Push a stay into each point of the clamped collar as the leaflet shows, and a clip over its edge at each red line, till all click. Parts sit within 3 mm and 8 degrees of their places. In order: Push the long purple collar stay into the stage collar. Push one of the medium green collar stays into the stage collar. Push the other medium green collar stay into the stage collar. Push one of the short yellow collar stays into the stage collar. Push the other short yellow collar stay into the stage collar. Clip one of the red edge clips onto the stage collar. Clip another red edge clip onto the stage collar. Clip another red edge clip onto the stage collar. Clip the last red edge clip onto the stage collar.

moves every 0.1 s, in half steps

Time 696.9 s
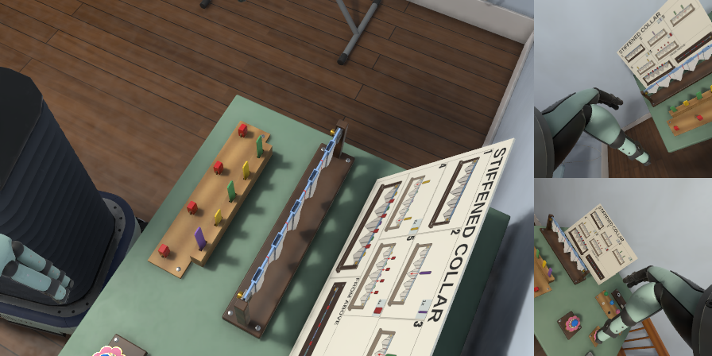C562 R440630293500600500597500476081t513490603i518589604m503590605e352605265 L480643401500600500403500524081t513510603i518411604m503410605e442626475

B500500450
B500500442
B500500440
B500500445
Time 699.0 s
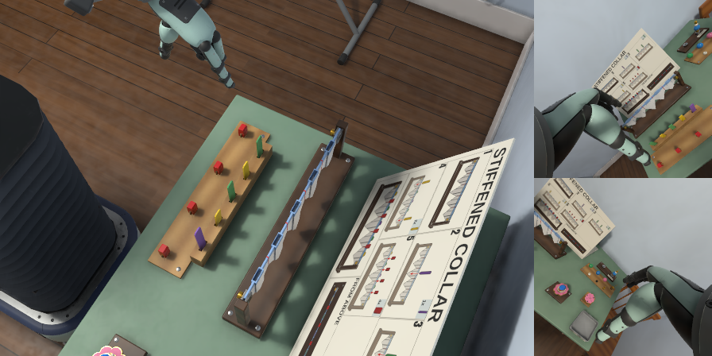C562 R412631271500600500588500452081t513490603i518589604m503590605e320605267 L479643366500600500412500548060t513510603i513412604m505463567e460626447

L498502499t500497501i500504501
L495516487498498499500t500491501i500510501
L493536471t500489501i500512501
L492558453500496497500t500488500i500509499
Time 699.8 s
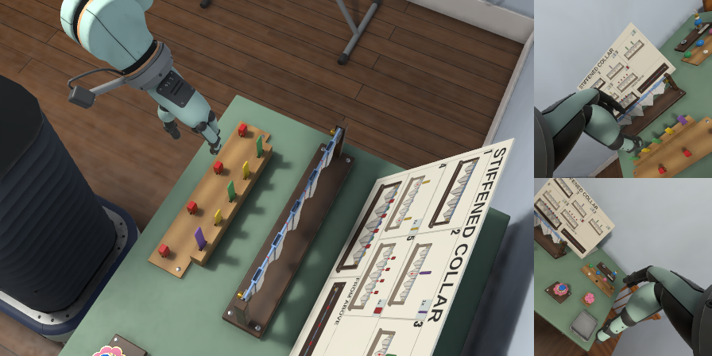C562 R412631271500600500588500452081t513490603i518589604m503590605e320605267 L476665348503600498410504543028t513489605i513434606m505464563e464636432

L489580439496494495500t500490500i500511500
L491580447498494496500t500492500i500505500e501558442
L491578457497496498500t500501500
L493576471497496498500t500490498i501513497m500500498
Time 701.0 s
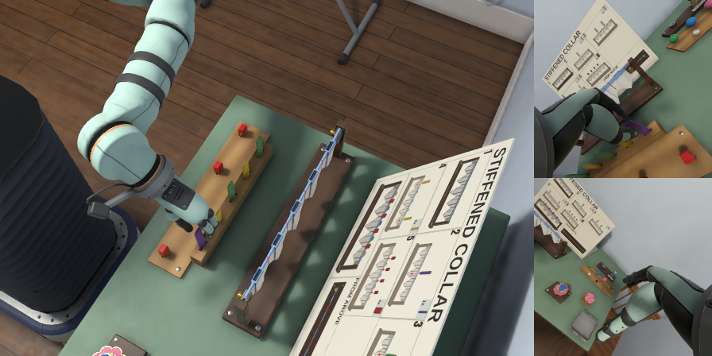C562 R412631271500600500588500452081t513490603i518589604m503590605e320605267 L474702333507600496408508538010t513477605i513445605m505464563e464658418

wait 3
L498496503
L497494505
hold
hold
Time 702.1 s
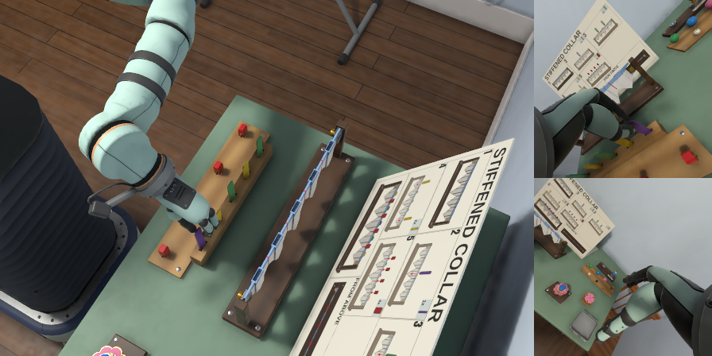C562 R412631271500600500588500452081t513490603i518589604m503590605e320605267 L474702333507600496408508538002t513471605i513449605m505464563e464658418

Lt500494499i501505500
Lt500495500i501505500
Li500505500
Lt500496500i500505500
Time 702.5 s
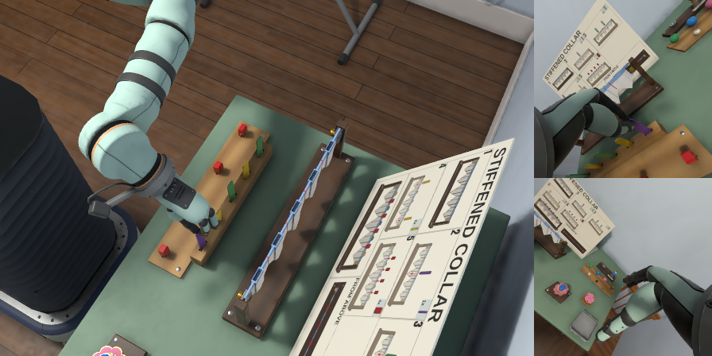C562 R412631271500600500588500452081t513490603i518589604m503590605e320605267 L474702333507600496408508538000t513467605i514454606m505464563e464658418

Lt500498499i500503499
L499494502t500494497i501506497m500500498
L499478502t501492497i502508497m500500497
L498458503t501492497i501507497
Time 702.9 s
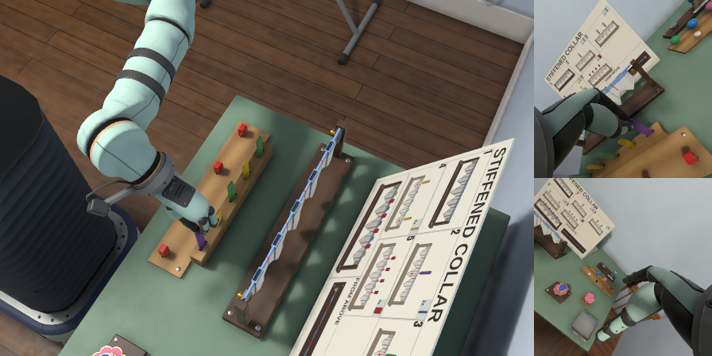C562 R412631271500600500588500452081t513490603i518589604m503590605e320605267 L474700333507600496408508538000t513466604i514455605m505464561e464657418

L498450503t501492497i501508497m500500497
L499452502m500500497
L499470502
Lm500500497
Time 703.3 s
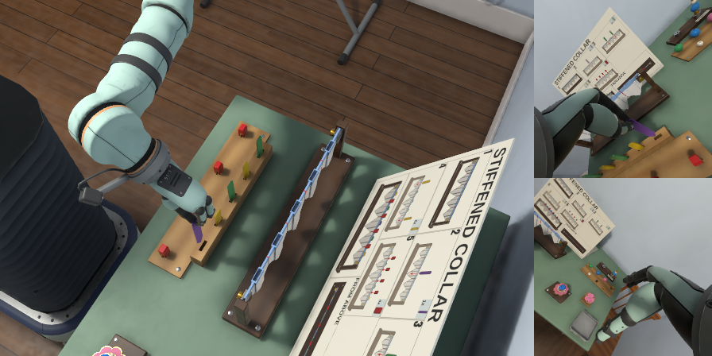C562 R412631271500600500588500452081t513490603i518589604m503590605e320605267 L474691333507600496408508538000t513466604i514455605m505464557e464652418

L499496502
hold
L500494503m500500498
L510488507
L526478511
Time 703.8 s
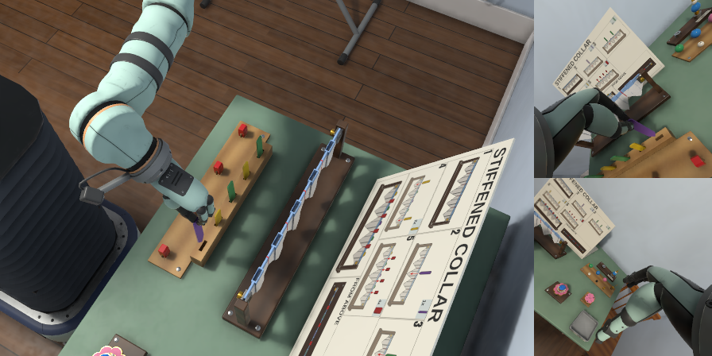C562 R412631271500600500588500452081t513490603i518589604m503590605e320605267 L475690333507600496408508538000t513466604i514455605m505463555e464652418

L547464516500500497500m500499498
L563450522
L569444524500498497500
L572444523500498497500
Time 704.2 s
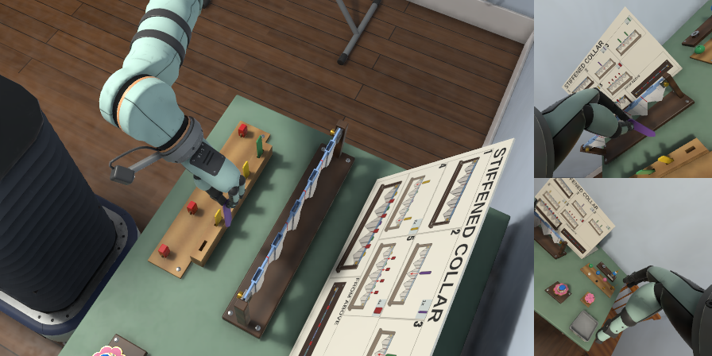C562 R412631271500600500588500452081t513490603i518589604m503590605e320605267 L486683336508600496408509538000t513466604i514455605m505462553e465648422

L572446523501500496500
L571450520
L567468515
L558488511
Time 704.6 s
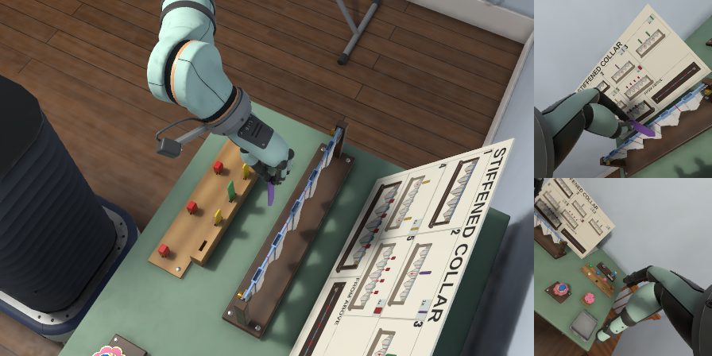C562 R412631271500600500588500452081t513490603i518589604m503590605e320605267 L504672341509600497408510537000t513466604i514455605m505462553e465645424

L544504507
L530508502
L514504500
hold
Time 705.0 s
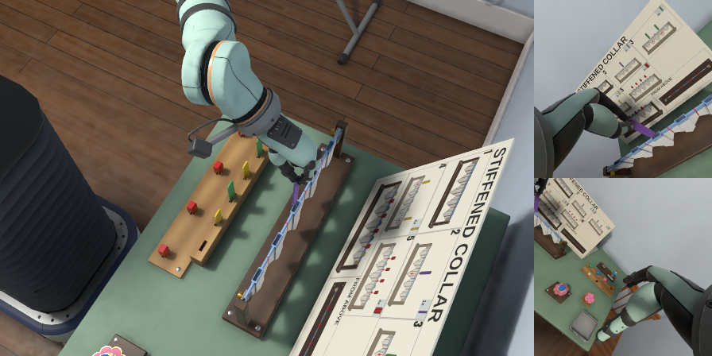C562 R412631271500600500588500452081t513490603i518589604m503590605e320605267 L512673341509600497408510537000t513466604i514455605m505462553e465646422

hold
hold
L499500502
L502502501
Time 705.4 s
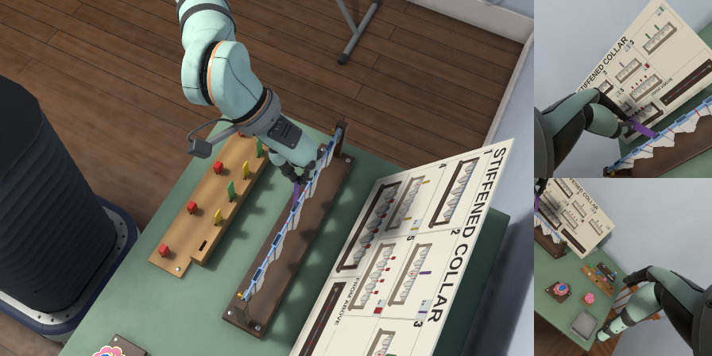C562 R412631271500600500588500452081t513490603i518589604m503590605e320605267 L512673341510599497408510537000t513466604i514455605m505462553e465646422

L500506503
L498512503
L498518503
L499526502
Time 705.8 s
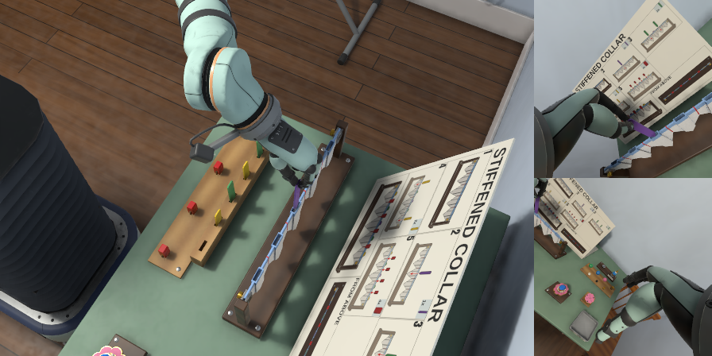C562 R412631271500600500588500452081t513490603i518589604m503590605e320605267 L512676341510599497408510537000t513466604i514455605m505462553e465648422

L499538502
L498548503
L498554503
L498550503
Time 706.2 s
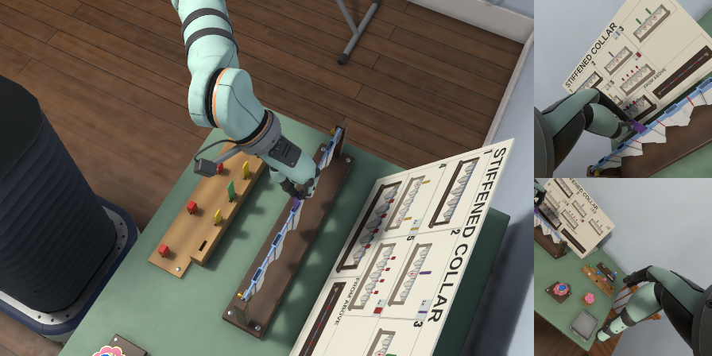C562 R412631271500600500588500452081t513490603i518589604m503590605e320605267 L512687341510599497408510537000t513466604i514455605m505462553e465653423

L498538503
L498524503
L498510503
hold
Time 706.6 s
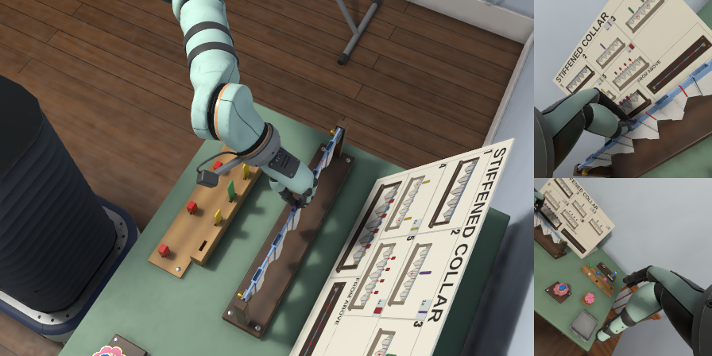C562 R412631271500600500588500452081t513490603i518589604m503590605e320605267 L512693341510599497408510537000t513466604i514455605m505462553e465657424

hold
hold
L499498502t501496499i501504499
Lt500499500i500501500
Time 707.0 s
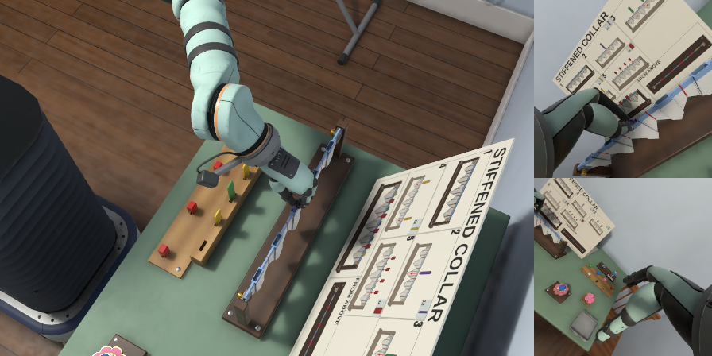C562 R412631271500600500588500452081t513490603i518589604m503590605e320605267 L512694341510599497408510537000t513466604i514455605m505462553e465657424

Lt500501500i500499500
Lt500502500i500498500
L497490500500500497500t500502500
L496482499498500496500t500503500i499497500
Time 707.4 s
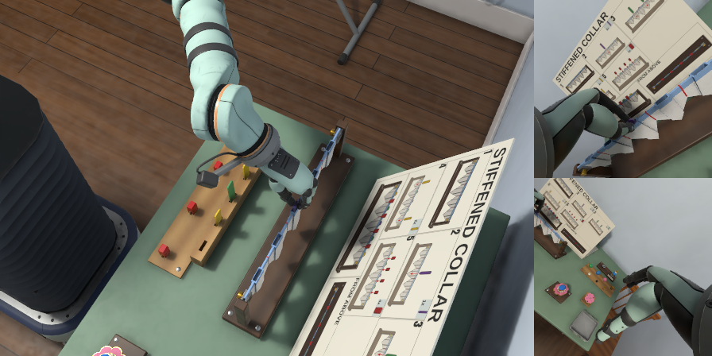C562 R412631271500600500588500452081t513490603i518589604m503590605e320605267 L512694341510599497408511537000t513468604i514453606m505462553e465657424

L488478504496500495500t500506500i499493500m500501504
L481480509496500495500t500506500m500501503e502488514
L482488512498500496500t500505500m500501506e501492513
L486498510498500496500
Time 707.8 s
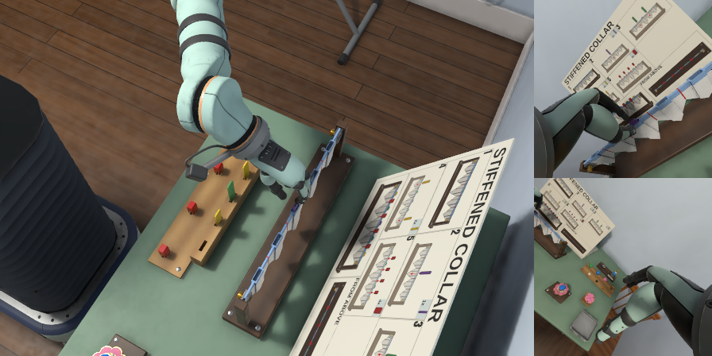C562 R412631271500600500588500452081t513490603i518589604m503590605e320605267 L509690342514599494408515537006t512474604i513447605m505463556e465655427

L489506505m500500504
L496512502m500499503
L499514502m500500502
L499518502m500500502
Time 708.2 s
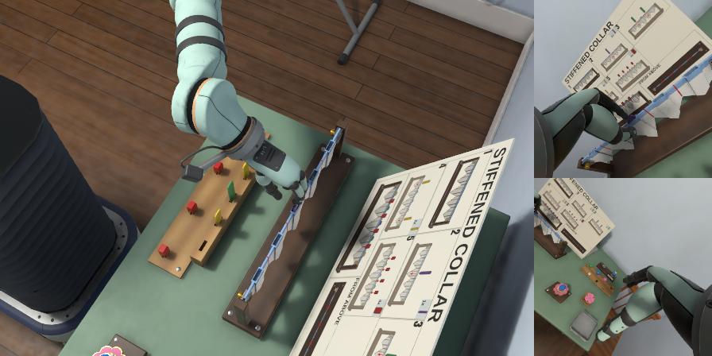C562 R412631271500600500588500452081t513490603i518589604m503590605e320605267 L508692342515599494409517537007t513475604i513446605m505463560e465656428

L498524503
L500528503
hold
hold
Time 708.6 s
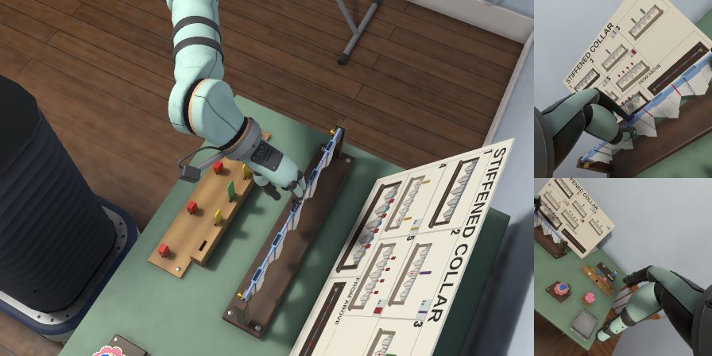C562 R411630271500600500588500452081t513490603i518589604m503590605e321604267 L508692342517598492409519537008t513475604i512444605m505464562e465657428

L503510502i500503500
L501494506
L497484515
L487480532502500504500
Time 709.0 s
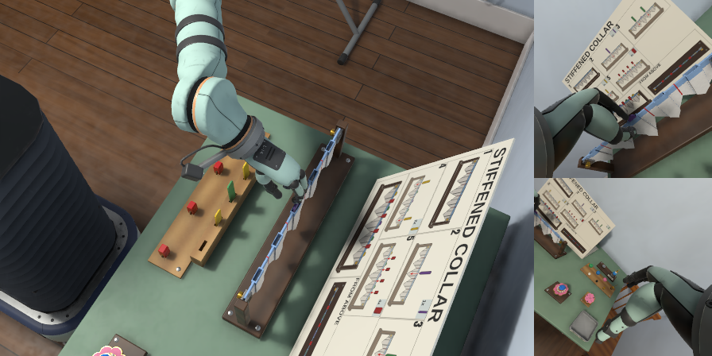C562 R412631270499600500588501452081t513490603i518589604m503590605e321605267 L508691343515599494409517537007t513475604i513447605m505464562e465656429

L475484560502500504500
L469496583501500506500i500499500
L469510593501500508500
L472522595503500510500
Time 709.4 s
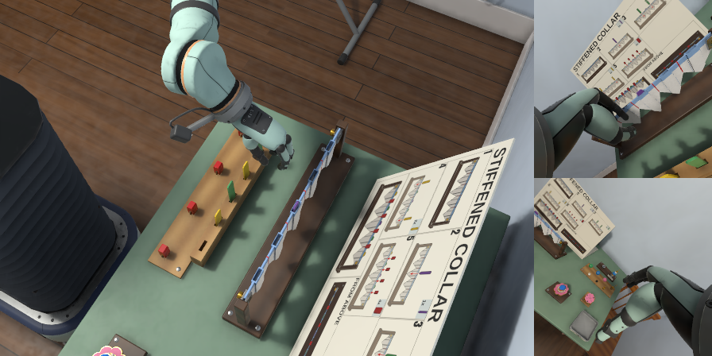C562 R411630271500600500588500452081t513490603i518589604m503590605e320605267 L502691359512599494408513537007t513475604i513446605m505464562e464655445

L476524590504500508500
L478526580503500507500
L483536556
L489544529e490510525
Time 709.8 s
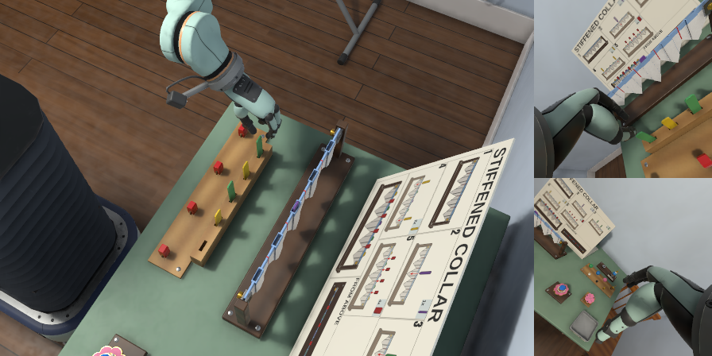C562 R412630271500600500588500452081t513490603i518589604m503590605e320605267 L498698376508600496408509537007t513475604i513446605m505463562e459655461

L496538512
L499528504
L499514502
hold
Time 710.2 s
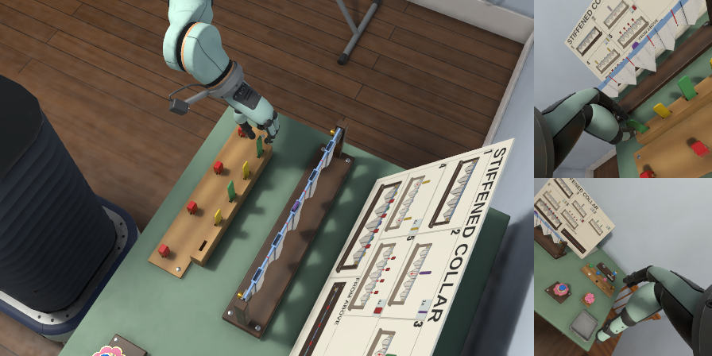C562 R412631271500600500588500452081t513490603i518589604m503590605e320605267 L498705377508600496408509537007t513475604i513446605m505463562e459657462

hold
hold
hold
hold
L498498499
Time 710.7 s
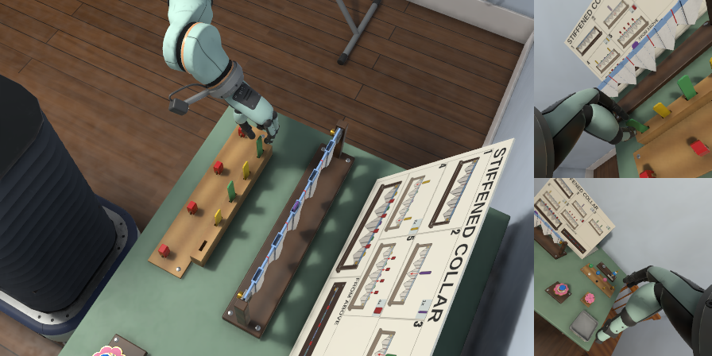C562 R412630271500600500588500452081t513490603i518589604m503590605e320605267 L498705377508600496408509537007t513475604i513446605m505463562e459657462

hold
hold
Lt500498500i500503500
Lt500496500i500505500
Lt500496500i500506500
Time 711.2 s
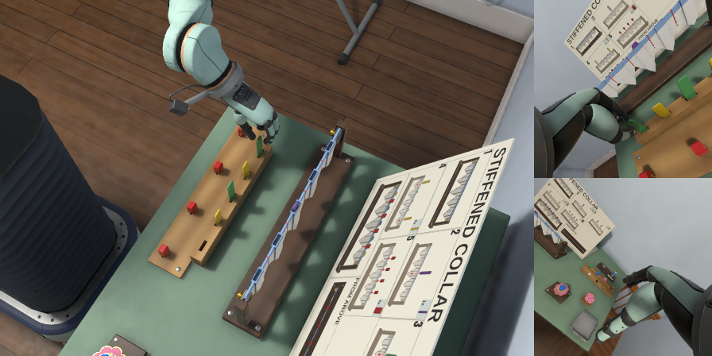C562 R412630271500600500588500452081t513490603i518589604m503590605e320605267 L498705377508600496408509537005t513473604i513448606m505463562e459657462

Lt500496500i501506500
Lt500496500i501506500
Lt500496500i501506499
Lt500496500
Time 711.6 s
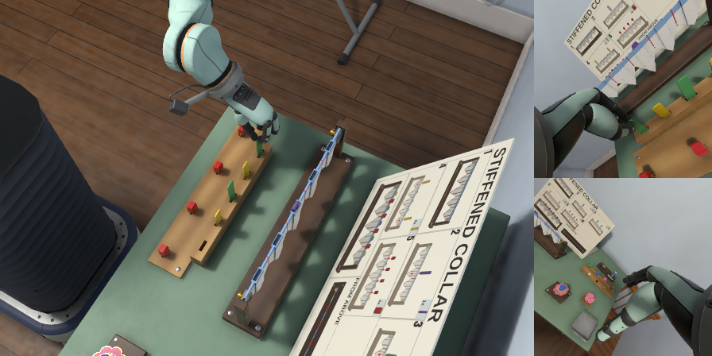C562 R412631271500600500588500452081t513490603i518589604m503590605e320605267 L498705377508600496408509537000t513469604i514455606m505463562e459657462

Lt500496500
Lt500497499i500504499
Lt501493497i501508497m500500498
L498494499i502509497m500500497
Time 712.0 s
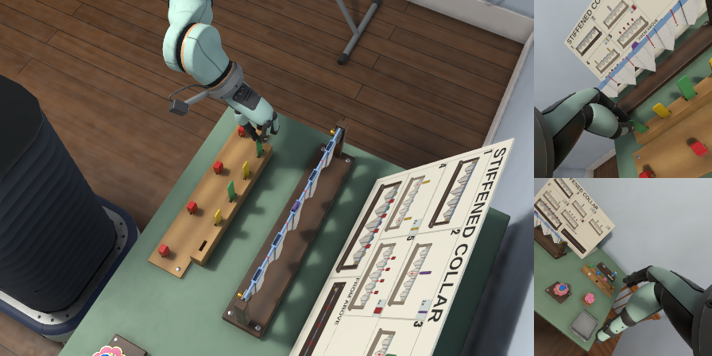C562 R412631271500600500588500452081t513490603i518589604m503590605e320605267 L498705377508600496408509537000t513468604i514456605m505463562e459657462

L498476499t501492497i502509497
L499458502m500500497
L498450503m500500497
L497452500
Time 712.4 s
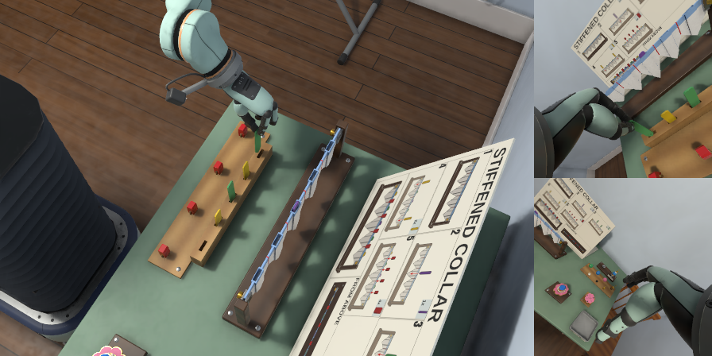C562 R412631271500600500588500452081t513490603i518589604m503590605e320605267 L498697377508600496408509537000t513468604i515457605m505463557e459653462

L497470500
L499488502i500508497m500500497
hold
hold
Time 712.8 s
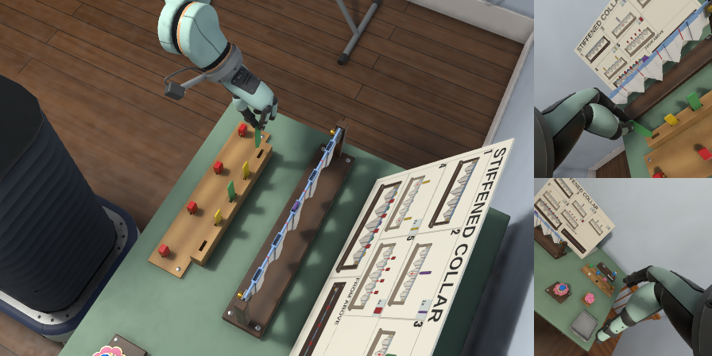C562 R412631271500600500588500452081t513490603i518589604m503590605e320605267 L498694377508600496408509537000t513468604i514457605m505463554e459652462

L507486490
L519470477500498500500m500499499
L534454462498496499500
L545440453498496499500
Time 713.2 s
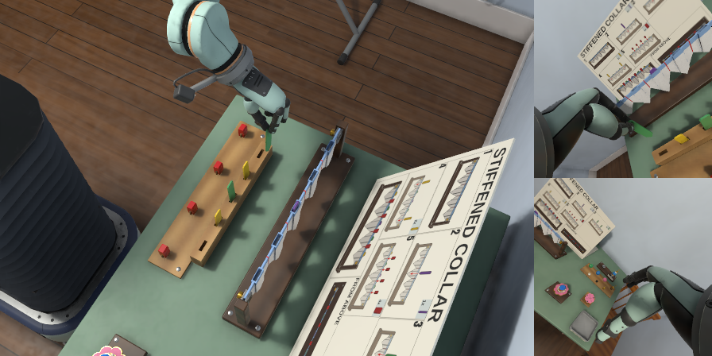C562 R412630271500600500588500452081t513490603i518589604m503590605e320605267 L504687371508600496407509536000t513468604i514457605m505462553e461650456

L549432447498496499500
L549434447
L548452448498498496500
L547470454
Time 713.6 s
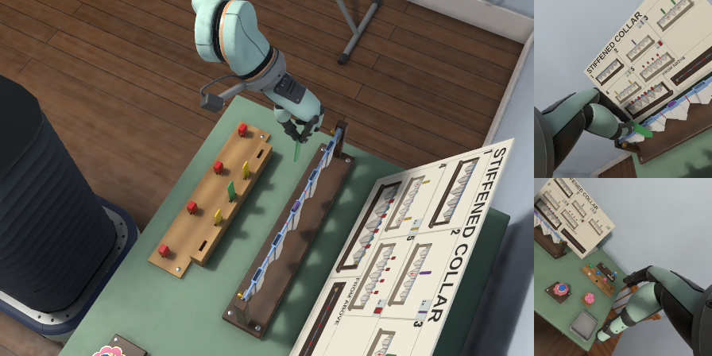C562 R412631271500600500588500452081t513490603i518589604m503590605e320605267 L515676359508600495406509534000t513468604i514457605m505462553e465647441

L538490466500498497500
L528504478
L514506490
hold
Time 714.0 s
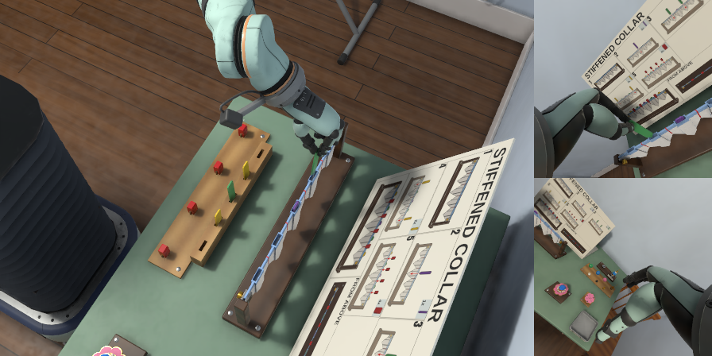C562 R412631271500600500588500452081t513490603i518589604m503590605e320605267 L520676354508600495406509533000t513468604i514457605m505462553e465648433

hold
hold
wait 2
L497498500
L498500499
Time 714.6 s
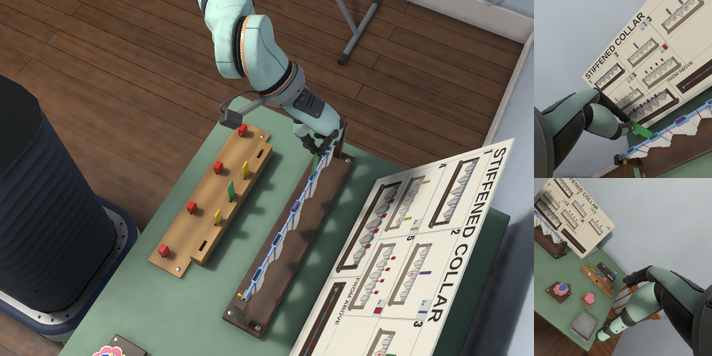C562 R412631271500600500588500452081t513490603i518589604m503590605e320605267 L520677354509599495406510533000t513468604i514457605m505462553e465648433

L498504499
L497512500
L498522503
L498532503
